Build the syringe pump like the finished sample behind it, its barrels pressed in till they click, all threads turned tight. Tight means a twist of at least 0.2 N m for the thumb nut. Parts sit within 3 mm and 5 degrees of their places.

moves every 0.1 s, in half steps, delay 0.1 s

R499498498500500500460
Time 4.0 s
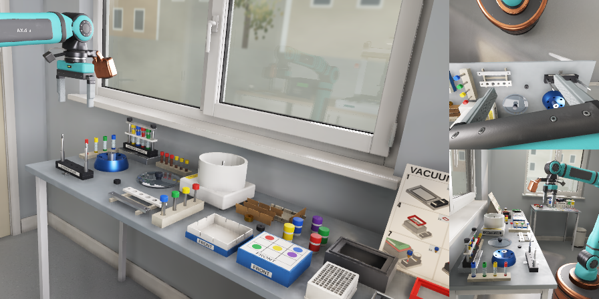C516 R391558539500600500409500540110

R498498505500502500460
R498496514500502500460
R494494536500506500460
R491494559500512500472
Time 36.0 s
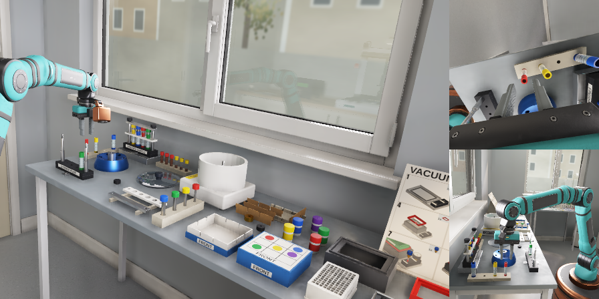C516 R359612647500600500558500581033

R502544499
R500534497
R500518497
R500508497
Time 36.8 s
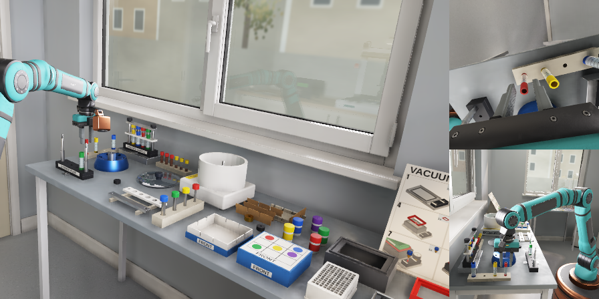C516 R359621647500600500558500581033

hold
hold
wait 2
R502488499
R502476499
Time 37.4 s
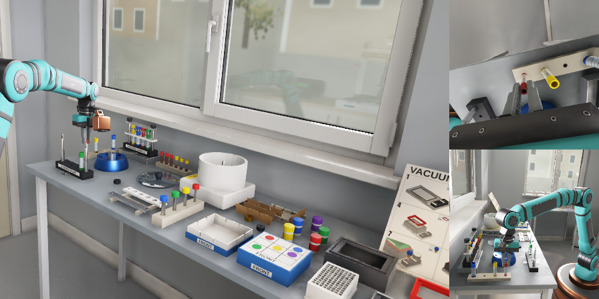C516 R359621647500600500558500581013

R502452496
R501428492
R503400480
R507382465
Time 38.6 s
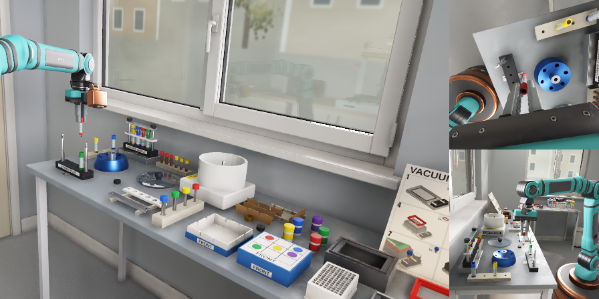C516 R366590611500600500558500581013

R520568397
R514580426
R507578455
R504568475
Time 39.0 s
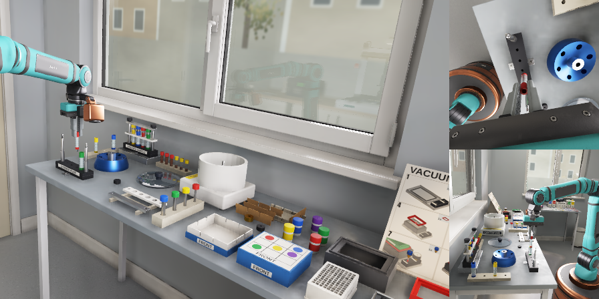C516 R369602595500600500558500581013

R502548489
R501530494
R500516497
hold
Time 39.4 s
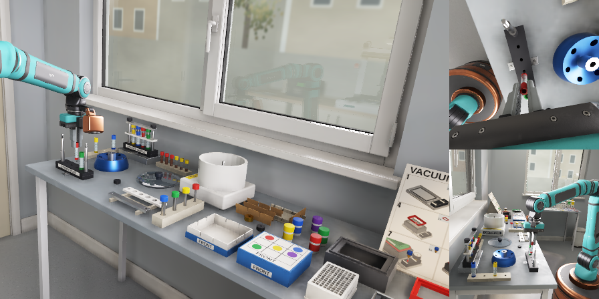C516 R370610593500600500558500581013

hold
hold
R499504498
R499512498
R500518497
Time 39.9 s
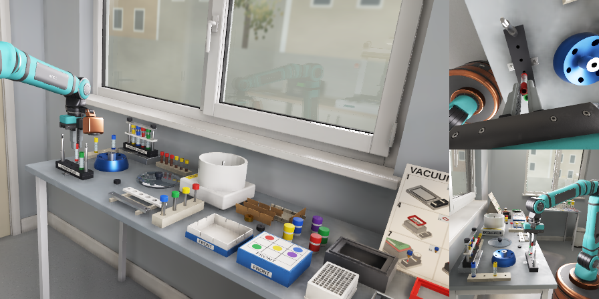C516 R370611593500600500558500581013

R500518497
R500516497
R499514498
R499514498
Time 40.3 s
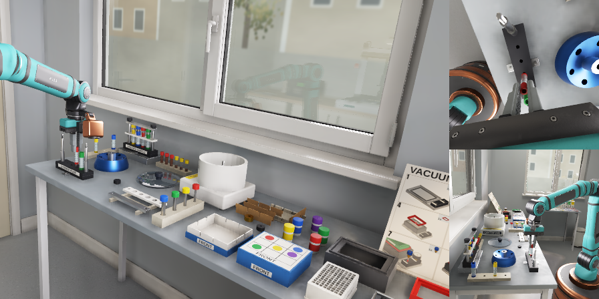C516 R370615593500600500558500581013

R502514499
R502516499
R502520499
R500520497
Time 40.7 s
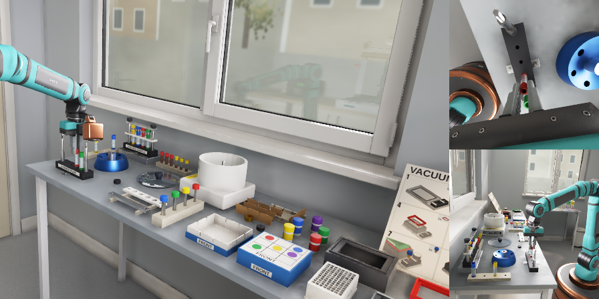C516 R370617593500600500558500581013

R500522497
hold
hold
R500508497
R500500497
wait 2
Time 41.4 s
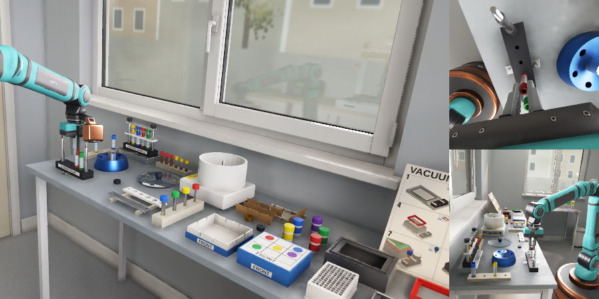C516 R370618593500600500558500581013

hold
R500496497
hold
R500494497
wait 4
R500498497
hold
hold
hold
R500498497500500500513
hold
hold
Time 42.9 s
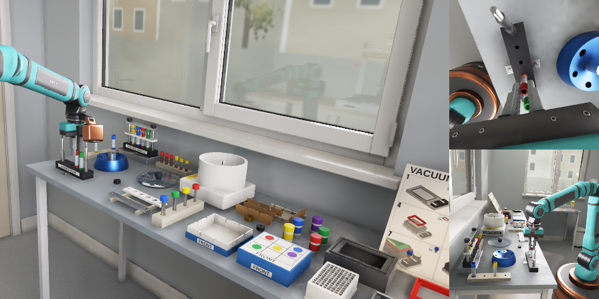C516 R370618593500600500558500581025

hold
R500492500
R500482500
R501470504
R504456519
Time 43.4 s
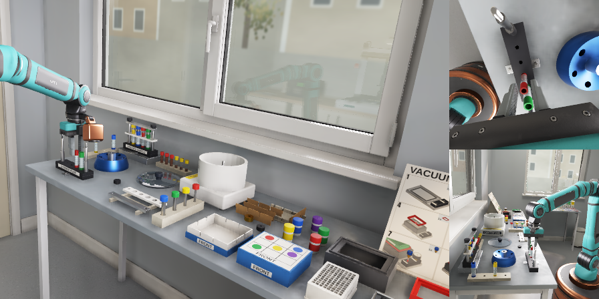C516 R370617593500600500558500581026

R507450547500502500500
R510458586
R515470620500504500512
R518482643500504500500
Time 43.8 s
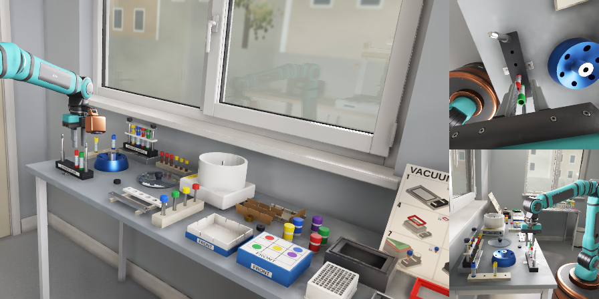C516 R371610600500600500559500581026

R520488652500506500500
R520492657500506500500
R521496657502506499500
R521498658503506500500
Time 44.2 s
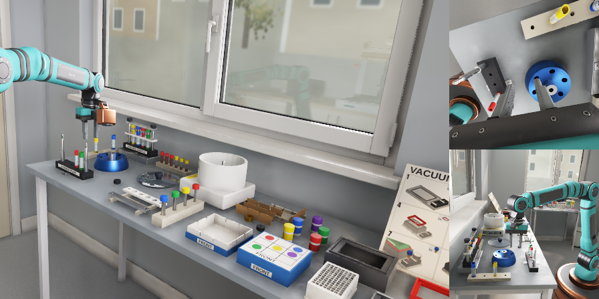C516 R374608625500600499561501579038

R520498658503506500500
R520498656
R519500647500504500500
R519500632500504500500
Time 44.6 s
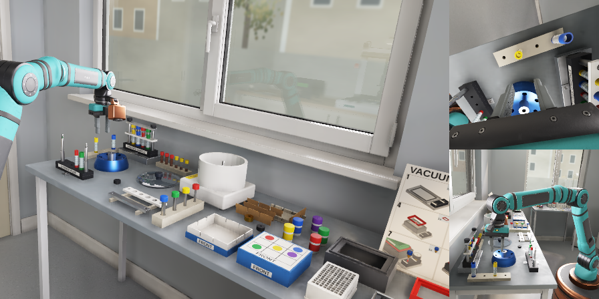C516 R377607652500600500564500577038

R517502614
R512502592503502500500
R509506566
R506510537
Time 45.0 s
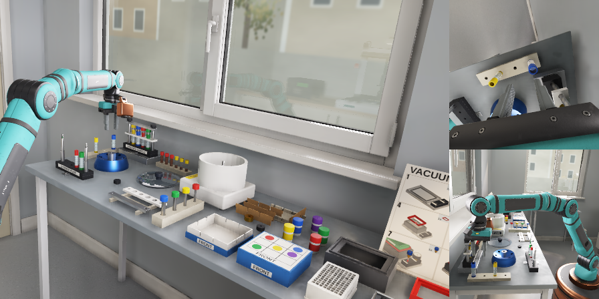C516 R380608673500600499565501576038

R503512516
hold
hold
R500500497
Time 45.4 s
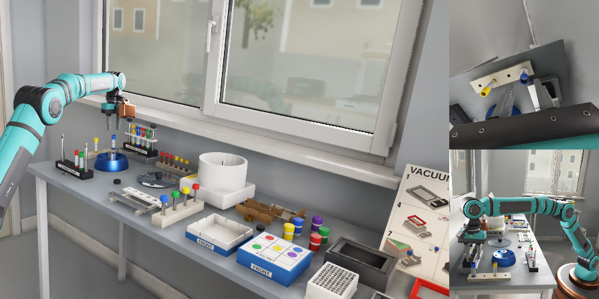C516 R380610678500600500565500576038

hold
hold
R502506496
R502516496
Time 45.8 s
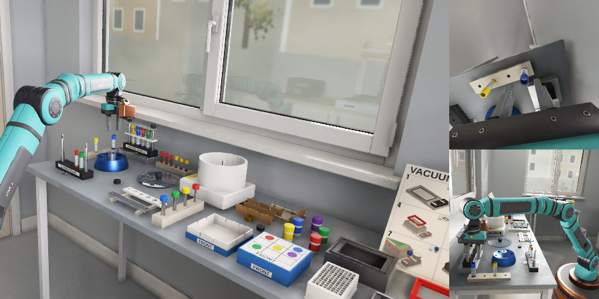C516 R380611678500600500565500576038

R502534496
R502544499
R502544499
R502532499
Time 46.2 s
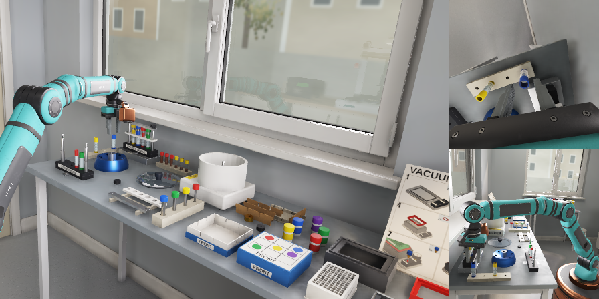C516 R380616678500600500565500576038

R500518497
hold
R500500497
hold
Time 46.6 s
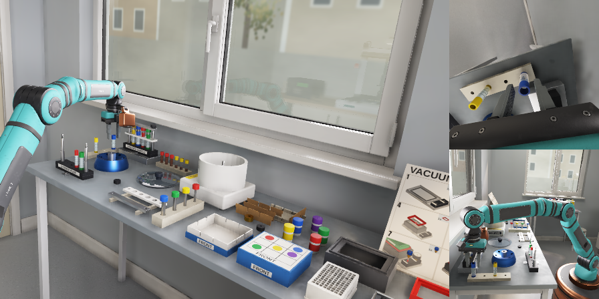C516 R380620678500600500565500576038

R500498497500500500462
hold
hold
hold
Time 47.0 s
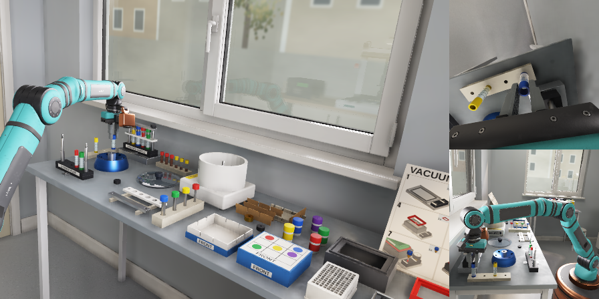C516 R380621678500600500565500576019

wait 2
R502488499
R502476499
R502450496
R501426492
R497400481
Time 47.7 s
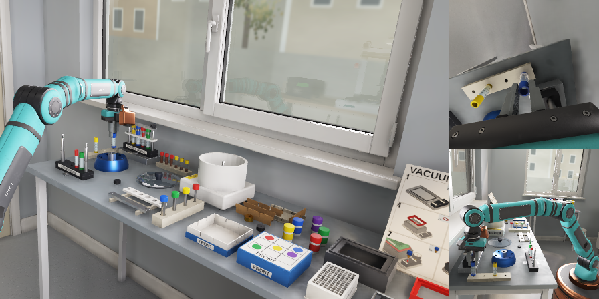C516 R380618678500600500565500576019

R494382466
R488378437500498500500
R481386408
R475412379500496500500
